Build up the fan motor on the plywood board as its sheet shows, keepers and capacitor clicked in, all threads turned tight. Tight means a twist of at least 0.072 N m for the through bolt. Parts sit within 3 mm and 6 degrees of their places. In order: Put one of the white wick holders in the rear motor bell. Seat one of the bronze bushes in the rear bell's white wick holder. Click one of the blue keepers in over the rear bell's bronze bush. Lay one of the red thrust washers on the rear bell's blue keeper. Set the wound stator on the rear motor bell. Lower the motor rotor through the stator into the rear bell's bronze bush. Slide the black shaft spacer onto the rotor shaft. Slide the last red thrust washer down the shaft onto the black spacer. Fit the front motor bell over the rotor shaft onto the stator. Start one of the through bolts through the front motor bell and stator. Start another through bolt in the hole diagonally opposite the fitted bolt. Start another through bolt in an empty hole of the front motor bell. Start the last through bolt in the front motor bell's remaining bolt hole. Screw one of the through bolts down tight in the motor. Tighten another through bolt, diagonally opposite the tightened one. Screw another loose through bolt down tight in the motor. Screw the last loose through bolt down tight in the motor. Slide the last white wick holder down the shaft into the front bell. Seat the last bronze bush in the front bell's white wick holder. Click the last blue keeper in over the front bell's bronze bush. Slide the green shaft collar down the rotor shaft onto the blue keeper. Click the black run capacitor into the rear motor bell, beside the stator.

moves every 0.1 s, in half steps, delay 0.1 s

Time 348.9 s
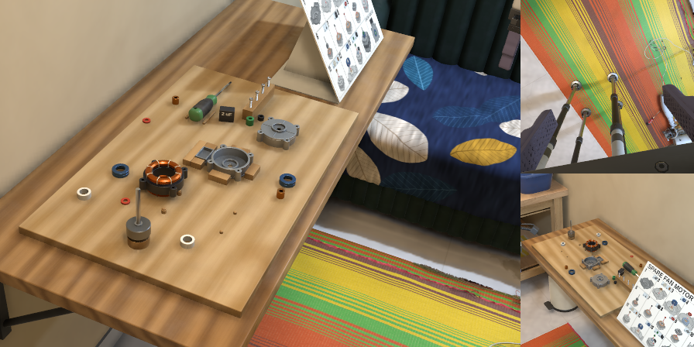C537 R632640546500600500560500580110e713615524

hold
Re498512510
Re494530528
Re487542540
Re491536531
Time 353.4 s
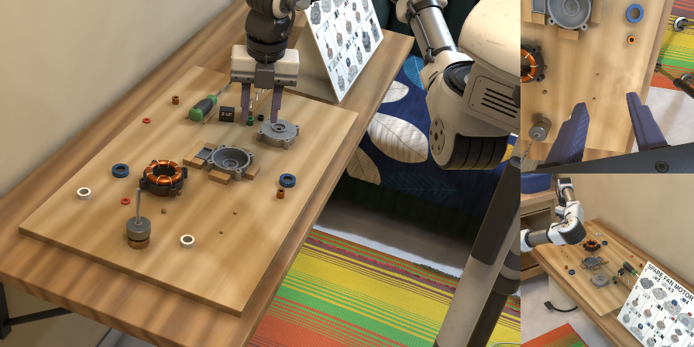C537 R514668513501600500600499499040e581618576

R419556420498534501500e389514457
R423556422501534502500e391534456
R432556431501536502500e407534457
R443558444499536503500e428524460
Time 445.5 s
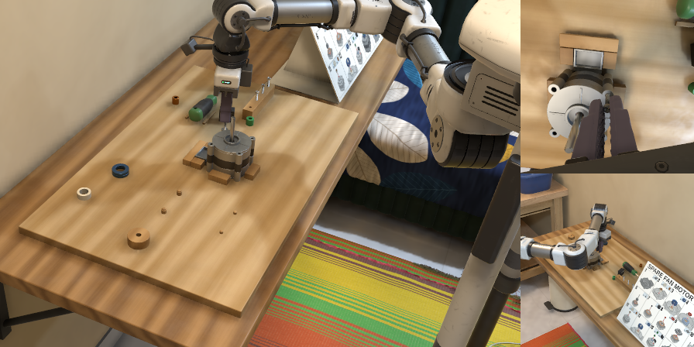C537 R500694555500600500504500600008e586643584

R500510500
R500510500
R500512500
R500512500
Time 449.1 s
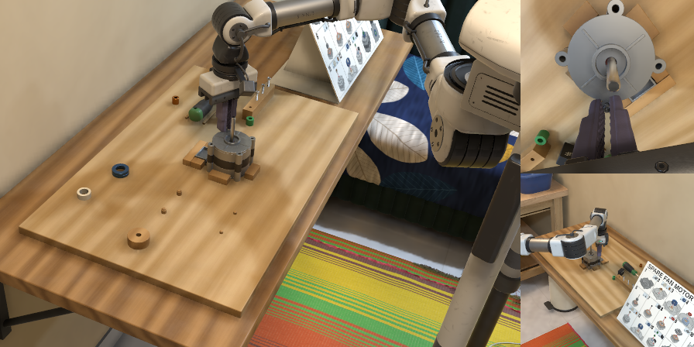C537 R500700555500600500417500444008e586631582

R499498498501618502500
R499498498501618502500
R499498498498618501500
R499498498498618501500
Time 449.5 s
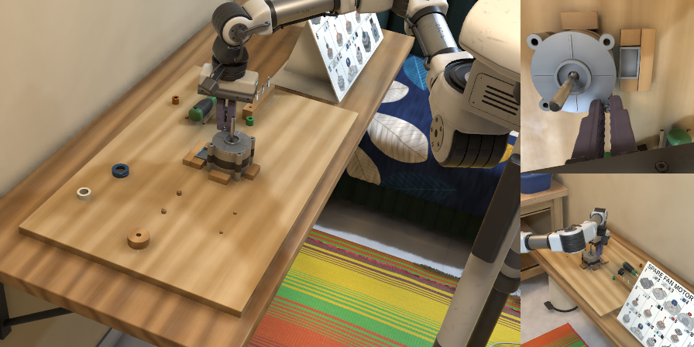C537 R500700555500600501404500527008e586625580

R499498498500610500500
R499498498500570500500e500488496
hold
hold
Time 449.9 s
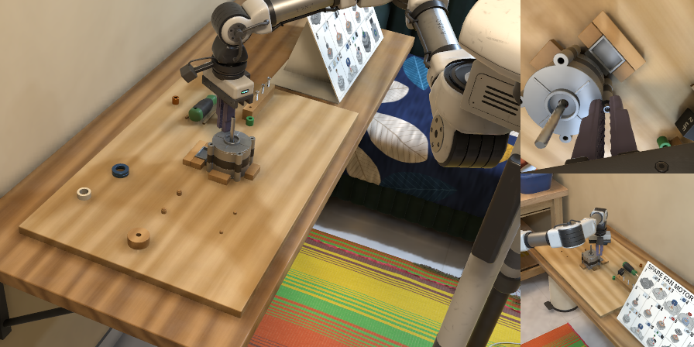C537 R500700555500600500438500579008e585621578

hold
R501498497500500500510
R501498497500500500508
hold
hold
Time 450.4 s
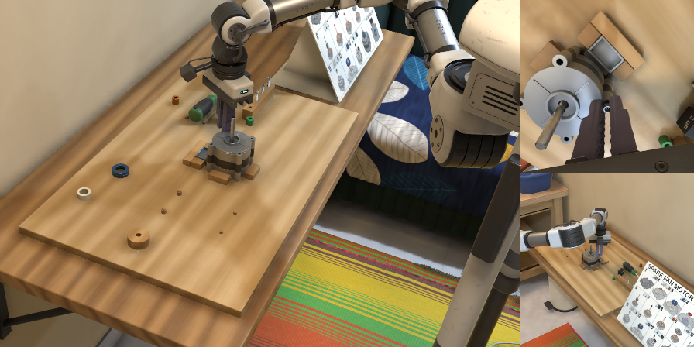C537 R500700555500600500439500579009e585621578

hold
hold
hold
hold
R501478502
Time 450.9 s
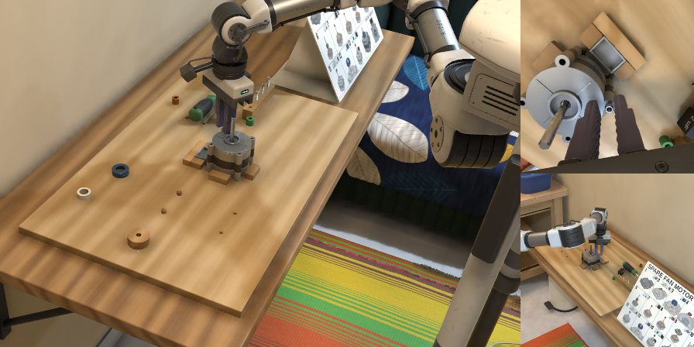C537 R500700555500600500438500579016e585621578

R501454502
R499438503e511482496
R500434504500496500507e511504503
R504446514500484500500e516512507
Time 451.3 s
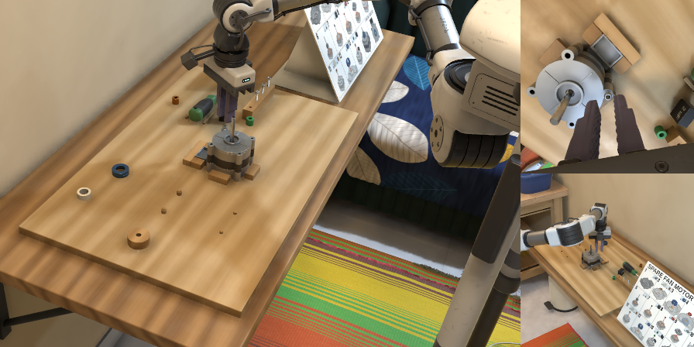C537 R500692555500600500438500579016e587618578

R510462525500466500500
R512480537499438498500
R514496545499414498500
R518506554499402498500
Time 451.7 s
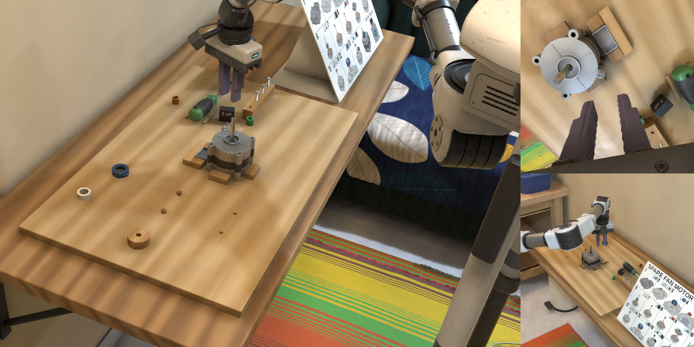C537 R501683560500600500420500560023e590620579

R520510558500400500500
R522512559500398500500
R521512560500398500500
R521512560500398500500
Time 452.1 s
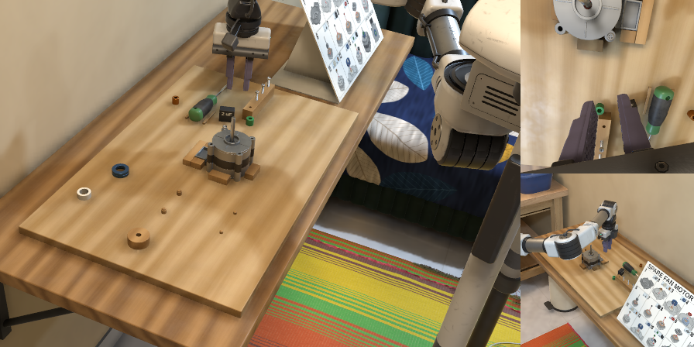C537 R505684572500600500400500493023e596628582

R519512561500400500500
R521512560500400500500
R521512560500398500500
R521512560500398500500
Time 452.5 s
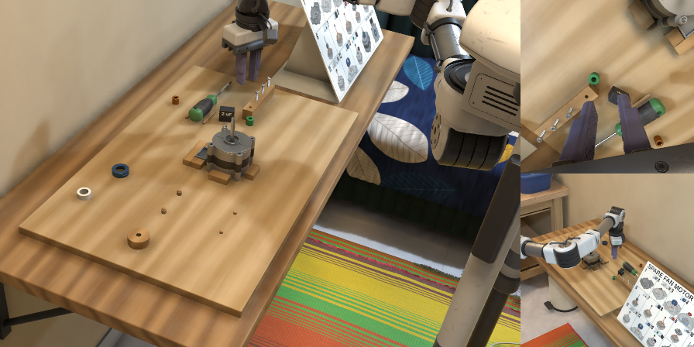C537 R510687585500600499431500428023e600634584

R520512558500400500500
R517512550500400500500
R514516540500404500500e505528504
R510524533500430500500e506528503
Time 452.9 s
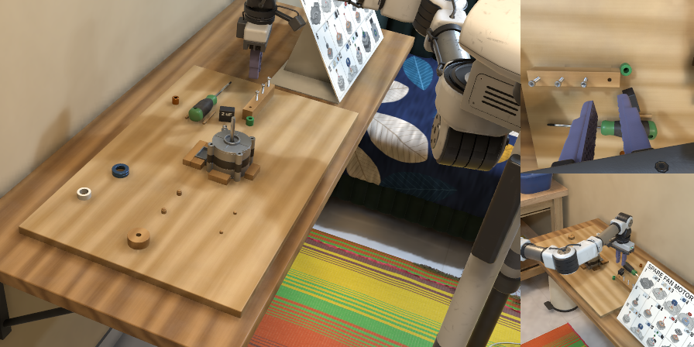C537 R514689597500600499497499400023e603638584

R510532529500462500500
R508538521
R504540511500496500500
R500526504
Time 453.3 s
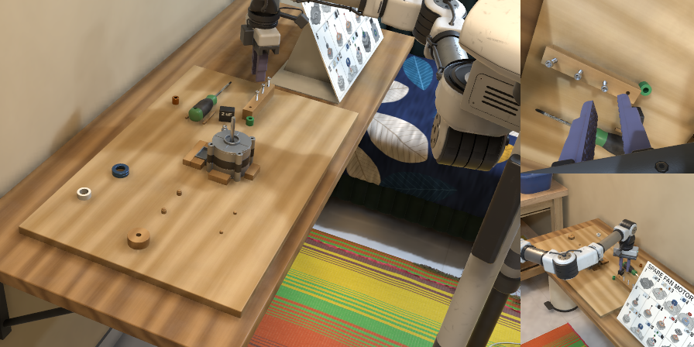C537 R516696603501600500531499405023e604644585

hold
hold
hold
R502514499
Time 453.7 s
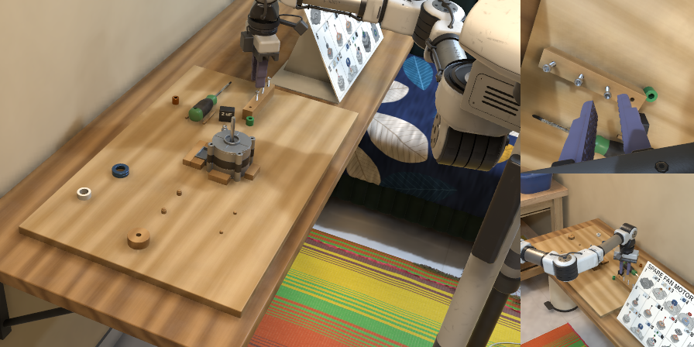C537 R516699603500600500531499405023e604645585

R503528498
R503532498
R500526500
R500516500
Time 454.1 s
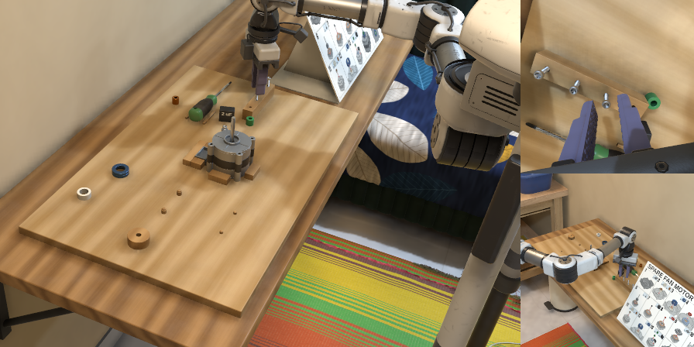C537 R516704603500600499531499405023e605647585

R500506500
hold
R500500500500500500477
hold
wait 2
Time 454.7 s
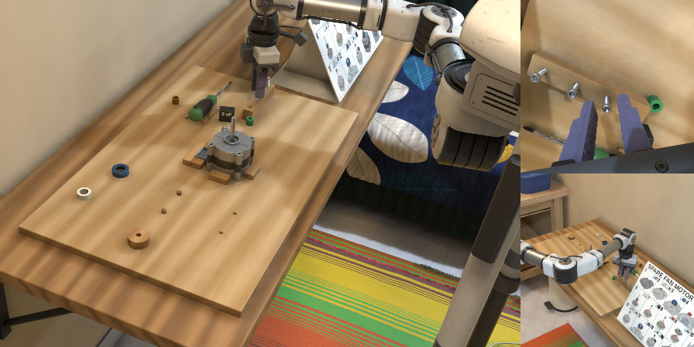C537 R516706603501600500531499405023e605648585

hold
hold
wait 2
R500476500
R500454500
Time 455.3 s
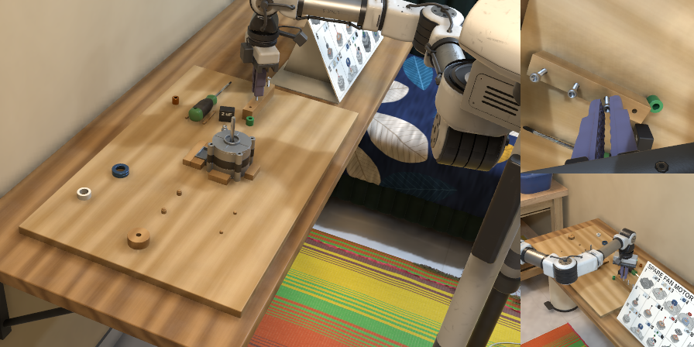C537 R516706603501600500531499405008e605648585

R500436496
R497434488500496500500
R497440474500474500500
R495450459500448500500
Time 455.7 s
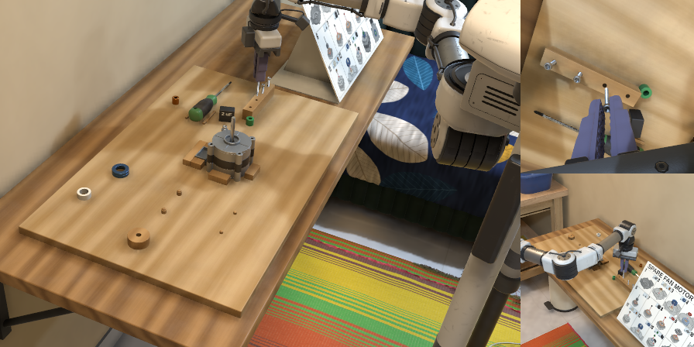C537 R516694602500600500532500405008e605642585

R494458441500424500500
R489462425499408498500
R489464416499400498500
R490464415497398499500e488472495
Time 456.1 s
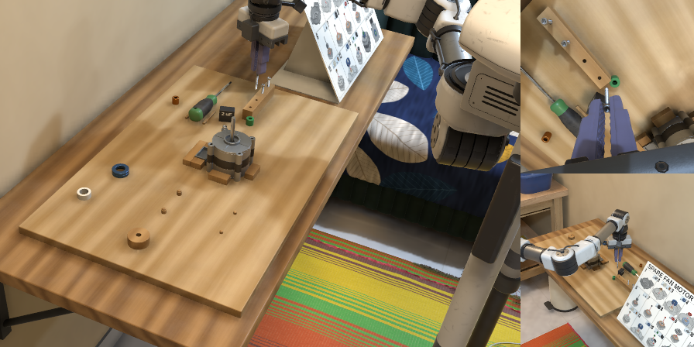C537 R515684590500600500574500433008e604638584

R491466417497398499500e490468494
R491466420497398499500e482482497
R490466418498400501500e482466492
R489464414498402501500e479464491
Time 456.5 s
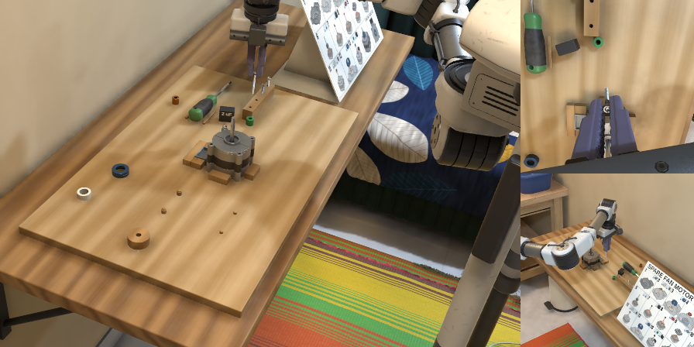C537 R513677573500600500600500502008e601633583

R490462411499402498500e469480495
R489464414499400498500e459494496
R491470424499410498500e465482492
R493476437500424500500e475470489
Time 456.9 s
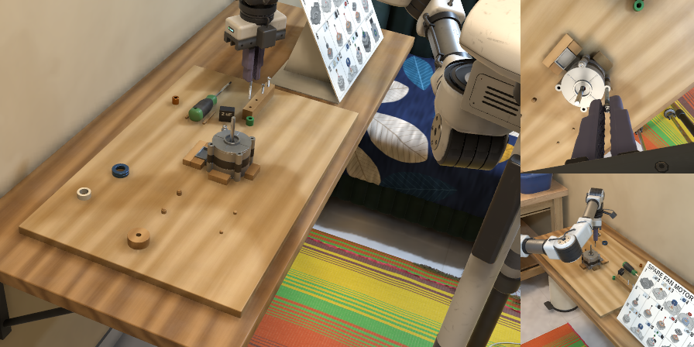C537 R511669554500600500573499568008e595628582

R495492447498436501500e478488494
R495514455498444501500e475512501
R493544456497444499500e473532506
R494564457499444498500e474542508
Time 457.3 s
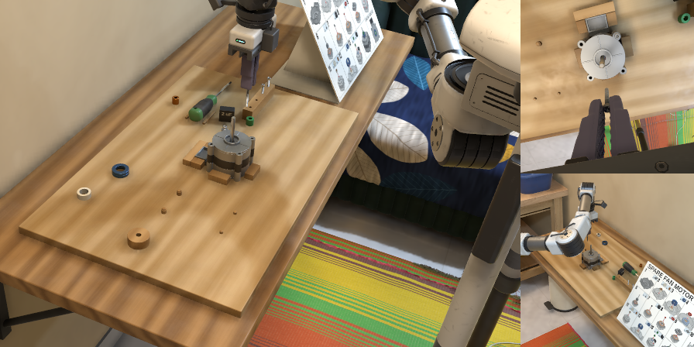C537 R510667542500600500532500595008e590626581

R497564467500462500500
R499554482500482500500
R499546491
R500542496
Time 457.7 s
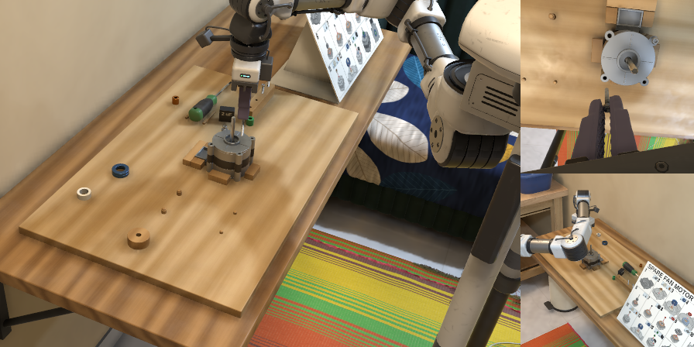C537 R509680536501600500504500600008e585634582

R500526500
hold
hold
hold
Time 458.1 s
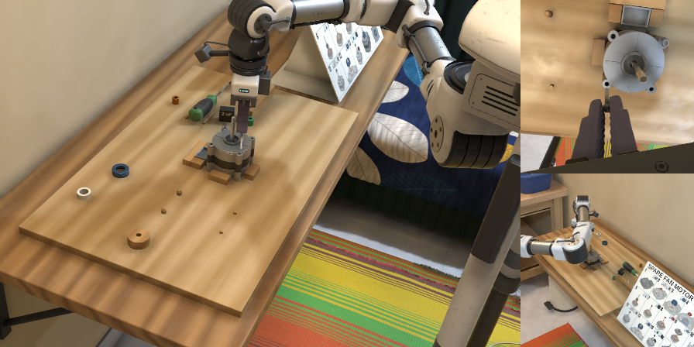C537 R509686535501600500504500600008e585636583

hold
R498504501
R498508501
R497512499
R497512499
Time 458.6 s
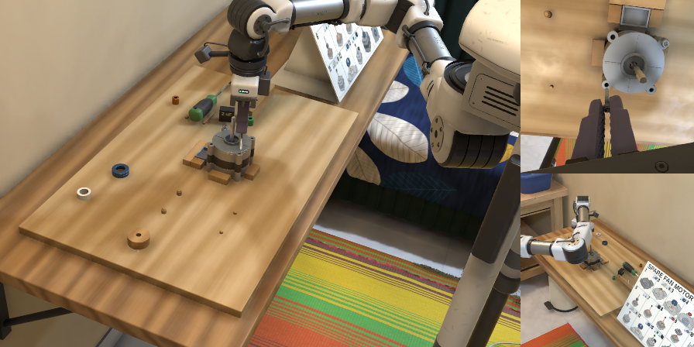C537 R509686535501600500504500600008e585637583

R500510500
R500510500
R500510500
R500512500
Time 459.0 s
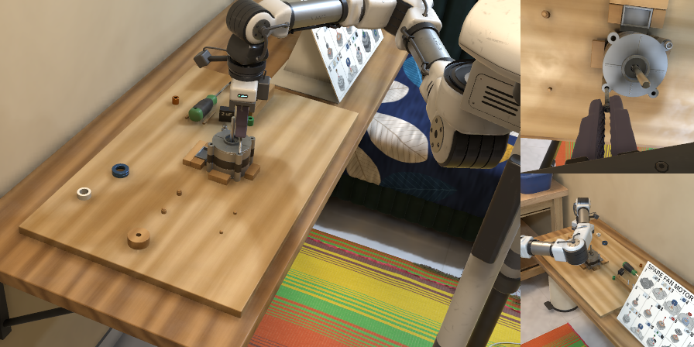C537 R508689535501600500504500600008e585638583

R500512500
R500512500
R500510500
R500510500
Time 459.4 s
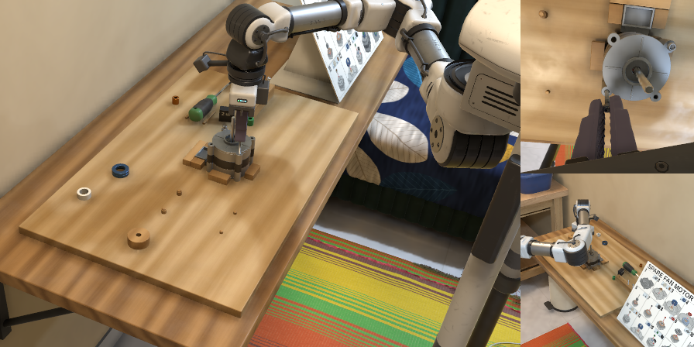C537 R508691535501600500504500600008e585639583

R500510500
R500512500
R500512500
R501510502
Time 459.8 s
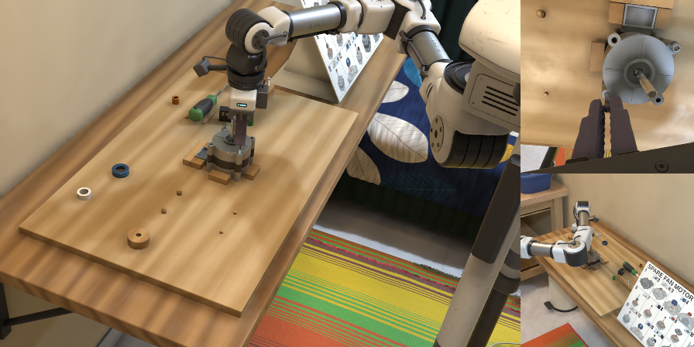C537 R508694535501600500504500600008e585640583

R501510502
R500510500
R500512500
R500512500
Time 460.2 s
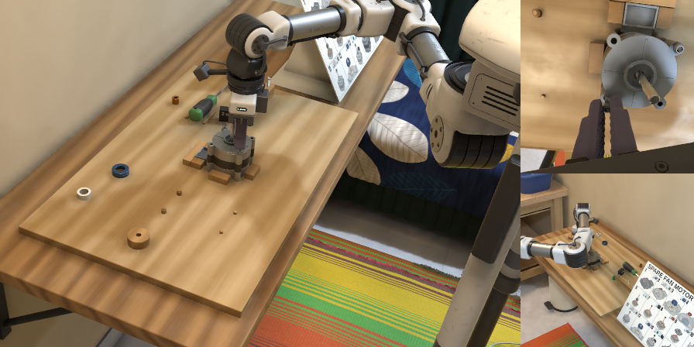C537 R508696535501600500504500600008e585641583

R500510500
R500510500
R500512500
R500512500
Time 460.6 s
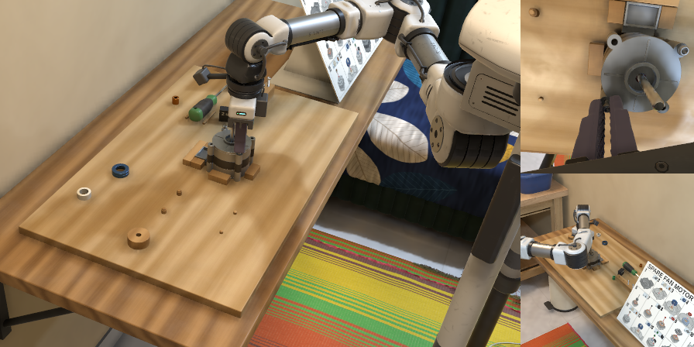C537 R508698535501600500504500600008e585643583

hold
hold
hold
R500500500501548502500
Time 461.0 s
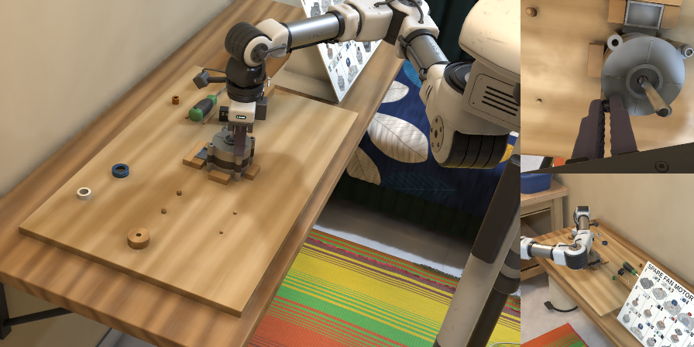C537 R508700535501600500504500600008e585643583

R500500500501598502500
R500500500500620500500
R500500500500622500500
R500500500502622499500
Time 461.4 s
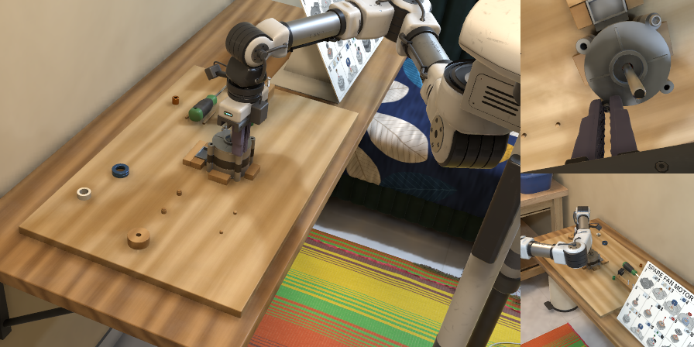C537 R508700535500600500556500583008e586641583

R499500498502622499500
R499500498503622501500
R499500498501622502500
R499500498501622502500
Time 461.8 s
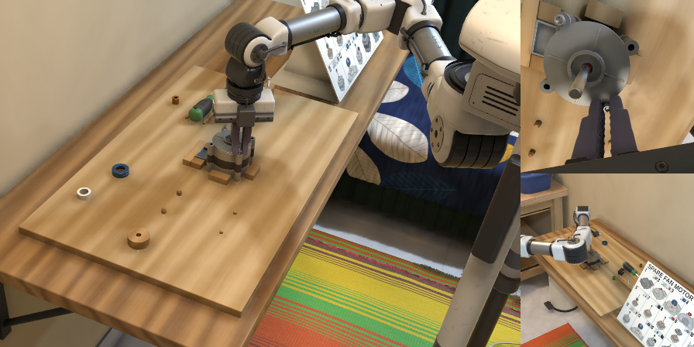C537 R509700535501600500600499508008e585636583

R499500498501622502500
R497500499501622502500e501484497
R497500499501622502500
R497500499501622502500
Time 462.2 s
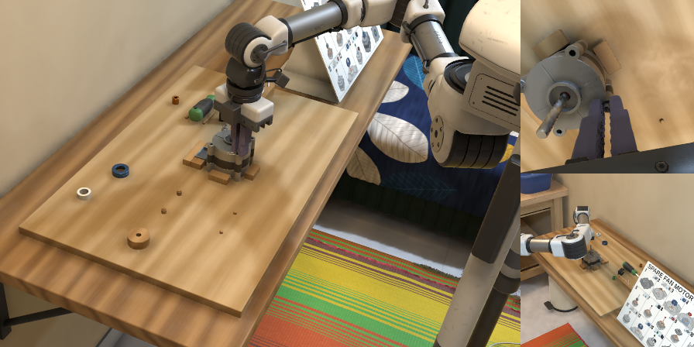C537 R509700535501600500569500428008e585632582

R497498499501622502500
R497498499501622502500
R498498501501622502500
R498498501501622502500e502474492
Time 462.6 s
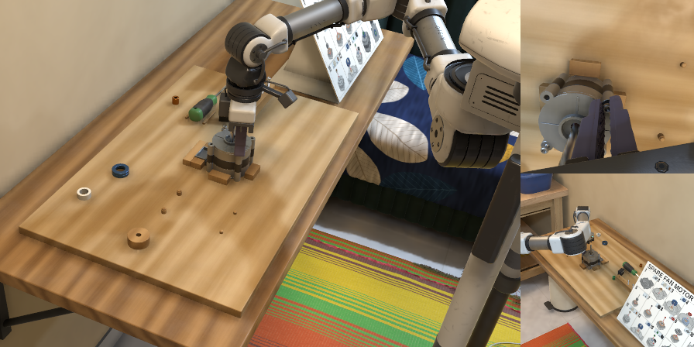C537 R509700535501600500487500401008e586626580

R498498501503622501500e500502500
R498498501503622501500
R498498501503622501500e498488497
R498498501503624501500e499504503
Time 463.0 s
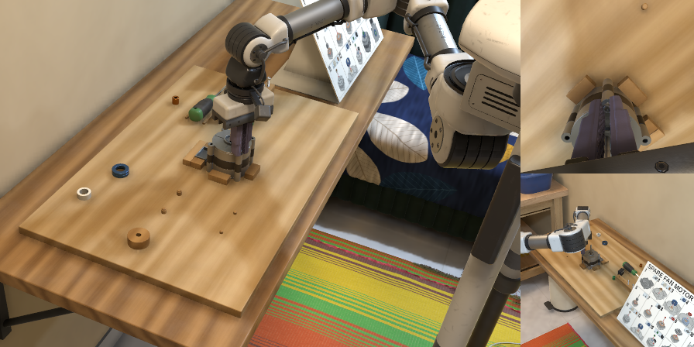C537 R509700535501600500415500447008e586624580

R500498500501624502500
R500498500501622502500e501486495
R500498500500614500500
R500498500500572500500
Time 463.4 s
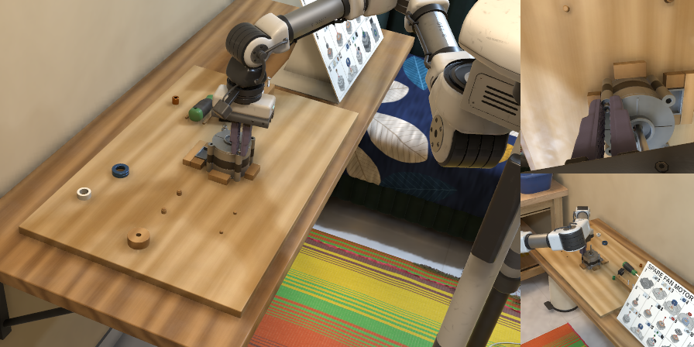C537 R509700535500600500406500533008e586623579

R500498500500528500500
hold
hold
R500498500500500500510
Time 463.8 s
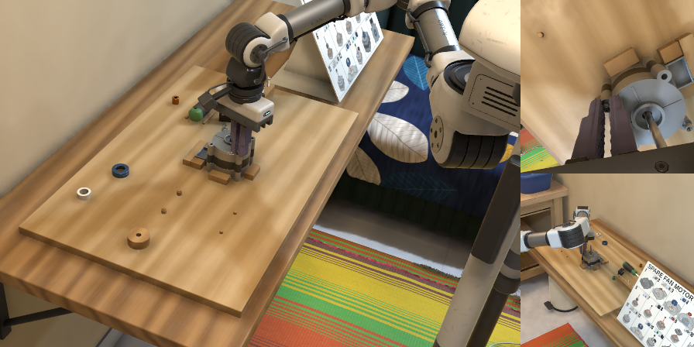C537 R508700535500600500421500562008e586621578

R500498500500500500508
hold
hold
hold
hold
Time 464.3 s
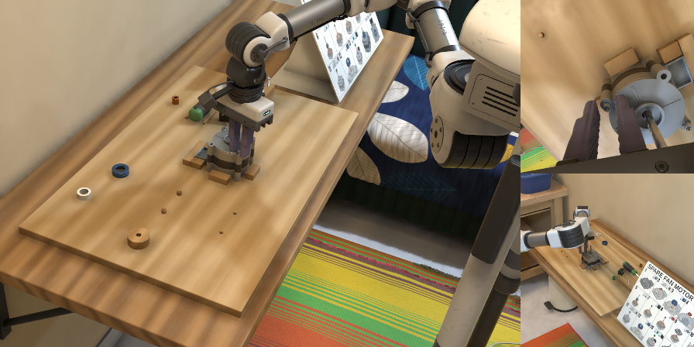C537 R508700535500600500421500562016e586621578

hold
hold
R500478500
R500456500
R500440500e510486497
